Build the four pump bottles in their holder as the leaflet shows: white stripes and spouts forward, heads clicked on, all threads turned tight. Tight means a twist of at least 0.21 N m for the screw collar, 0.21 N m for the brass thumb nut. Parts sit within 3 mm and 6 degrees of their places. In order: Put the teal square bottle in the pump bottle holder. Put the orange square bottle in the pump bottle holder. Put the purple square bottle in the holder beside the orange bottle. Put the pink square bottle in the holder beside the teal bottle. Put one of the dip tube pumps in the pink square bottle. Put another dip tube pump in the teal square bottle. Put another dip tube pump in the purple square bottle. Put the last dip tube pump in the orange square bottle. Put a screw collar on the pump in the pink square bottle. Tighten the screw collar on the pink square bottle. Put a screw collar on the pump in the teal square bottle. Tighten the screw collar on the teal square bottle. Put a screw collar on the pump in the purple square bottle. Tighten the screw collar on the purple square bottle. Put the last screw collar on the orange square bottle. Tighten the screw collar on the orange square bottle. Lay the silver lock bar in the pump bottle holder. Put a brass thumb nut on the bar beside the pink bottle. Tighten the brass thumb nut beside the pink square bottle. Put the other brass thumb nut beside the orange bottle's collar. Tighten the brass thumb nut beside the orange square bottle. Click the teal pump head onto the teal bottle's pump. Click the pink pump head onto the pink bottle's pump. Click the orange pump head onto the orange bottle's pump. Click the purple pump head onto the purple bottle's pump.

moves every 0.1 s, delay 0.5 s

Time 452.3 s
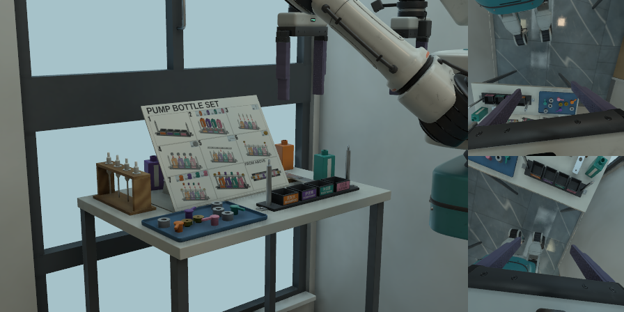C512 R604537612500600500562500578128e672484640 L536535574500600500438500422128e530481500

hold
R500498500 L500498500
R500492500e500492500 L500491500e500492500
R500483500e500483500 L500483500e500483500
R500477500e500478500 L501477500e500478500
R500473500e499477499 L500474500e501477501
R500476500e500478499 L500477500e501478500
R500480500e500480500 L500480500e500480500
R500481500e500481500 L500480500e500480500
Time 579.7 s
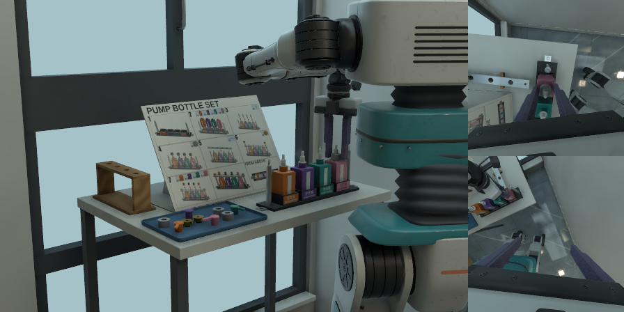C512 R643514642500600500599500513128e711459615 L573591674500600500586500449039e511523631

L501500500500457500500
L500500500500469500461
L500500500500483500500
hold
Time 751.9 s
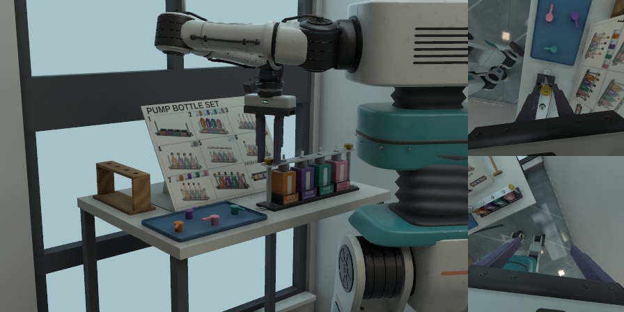C512 R643514642500600500599500513128e711460615 L522585632500600500411500546035e468502583

L500501500500444500500
L500500500500444500500e500499500
L500500499500444500500
L500500500500444500500
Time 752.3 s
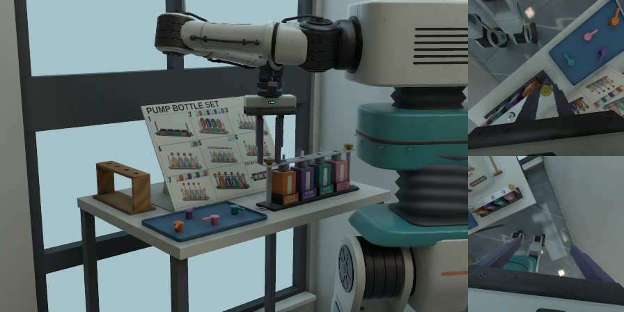C512 R643514642500600500599500513128e711460615 L522585632500600500404500473035e468502583

L500500500500444500500
L500500500500443500500e500498500
L500500500501443500500
L500500500501444500500
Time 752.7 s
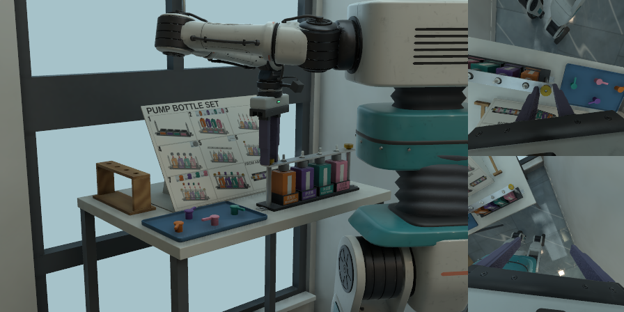C512 R643514642500600500599500513128e711460615 L522585632500600500458500409035e468502583

L500500500500444500500
L500500500500444500500e500499500
L500500500500444500500
L500499500500444500500
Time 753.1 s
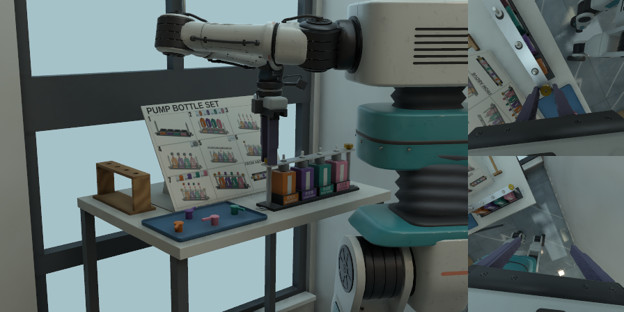C512 R643514642500600500599500513128e711460615 L522585632500600500541500409035e468502583

L500500500500443500500
L500500500500443500500e501499501
L500500500500446500500
L500500500500456501500
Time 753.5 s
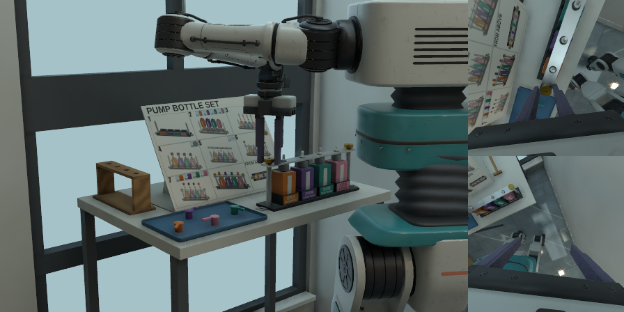C512 R643514642500600500599500513128e711460615 L522585632500600500596500471035e468503583

L500500500500468501465
L500500500500483500500
hold
hold
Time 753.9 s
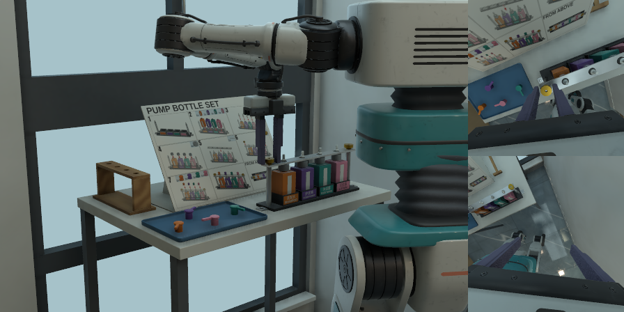C512 R643514642500600500599500513128e711460615 L522585632500600500585500553035e468503582

hold
hold
hold
hold
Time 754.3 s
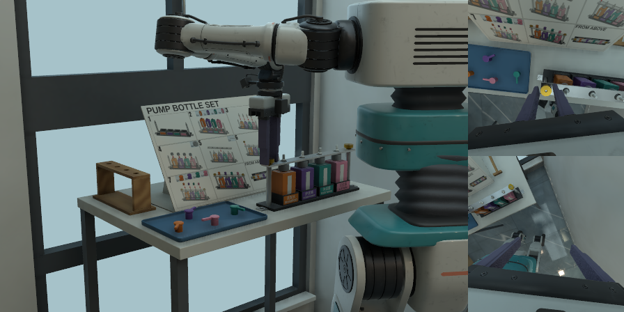C512 R643514642500600500599500513128e711460615 L522585632500600500557500582035e468503583

L500500500500512500500
L500500500500525500500
L500500500500539500500e500497500
L500500500500550500500
L500500500500555500500
L500500500500556500500
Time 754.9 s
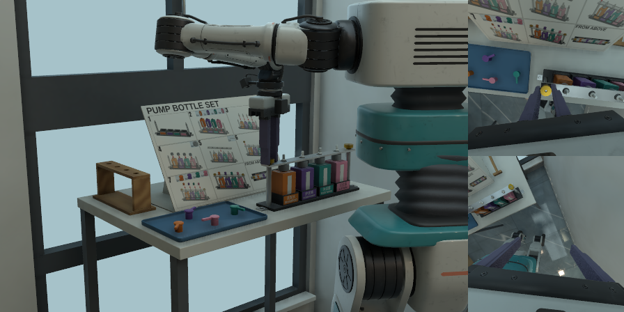C512 R643514642500600500599500513128e711460615 L522585632500600500559500581027e468503582

L500500500500556500500e500497500
L500500500500556500500
L500500500500556500500
L500500500500556500500
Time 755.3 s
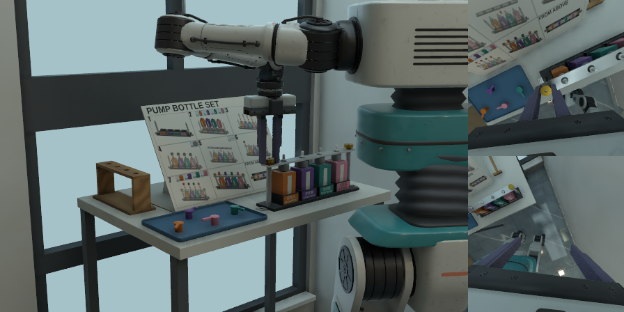C512 R643514642500600500599500513128e711460615 L522585632500600500596500529027e468503583

L500500500500556500500e500497500
L500500500500554500500
L500500500500544500500
L500500500500533500500
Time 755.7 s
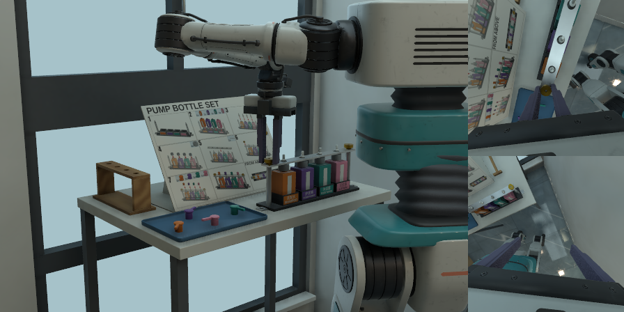C512 R643514642500600500599500513128e711460615 L522585632500600500585500447027e468503583

L500500500500527500500
L500500500500524500500
L500500500500523500500
L500500500500523500500
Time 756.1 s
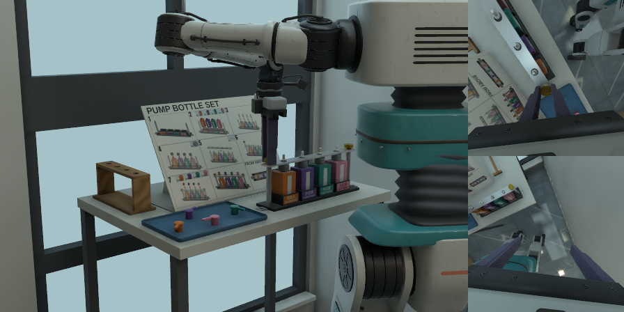C512 R643514642500600500599500513128e711460615 L522585632500600500520500402027e468502583

L500500500500523500500
L500500500500523500500e501497501
L500500500500523500500
L500500500500523500500
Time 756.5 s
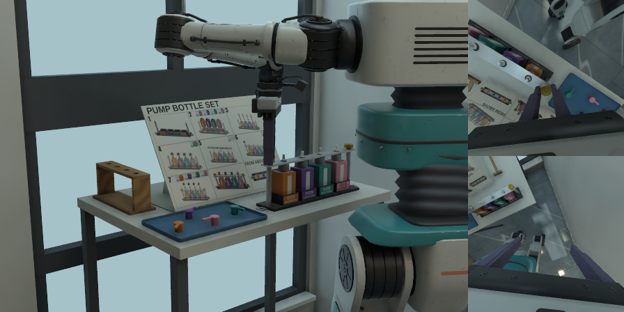C512 R643514642500600500599500513128e711460615 L522585632500600500479500402027e468503582

L500500500500523500500
L500500500500522500500
L500500500500517500500
L500500500500511500500
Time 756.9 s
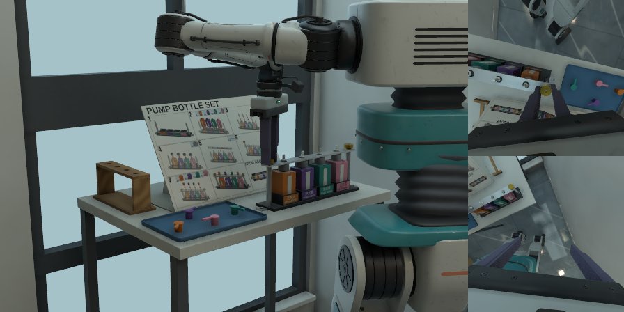C512 R643514642500600500599500513128e711460615 L522585632500600500447500415027e468502582

L500500500500508500500
L500500500500508501500
L500500500500507501500
L500500500500508500500
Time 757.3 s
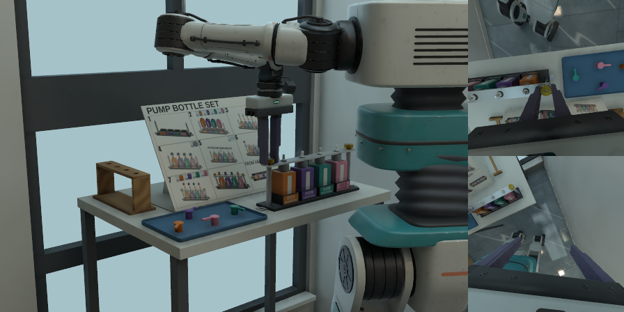C512 R643514642500600500599500513128e711460615 L522585633500600500423500436026e468502582

L500500500499515500500
L500500500499521500500
L500500500500497500500
hold
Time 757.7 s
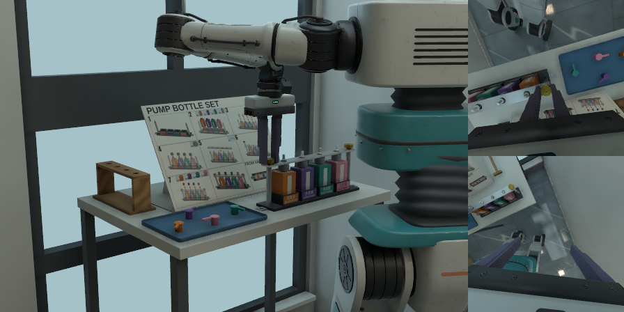C512 R643514642500600500599500513128e711460615 L522585633500600501415500447025e468503583

hold
hold
hold
L500500500500507500500
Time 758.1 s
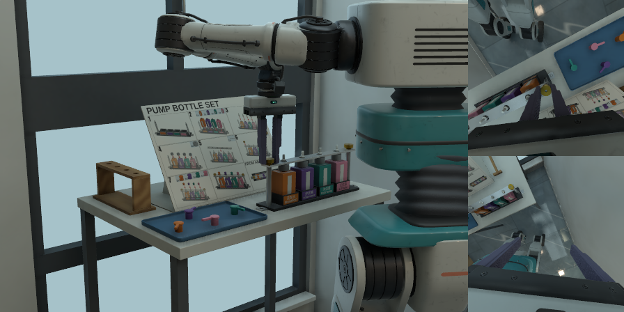C512 R643514642500600500599500513128e711460615 L522585633500600500407500463025e468503583

L500500500500516500500
L500500500500524500500
L500500500500529500500
L500500500500531500500
L500500500500530500500e500497500
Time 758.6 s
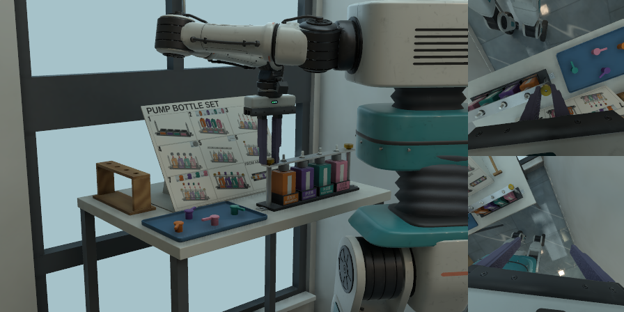C512 R643514642500600500599500513128e711460615 L522585633500600500410500456025e468503583

L500500500500526500492
L500500500500522500508
L500500500500513500500
hold
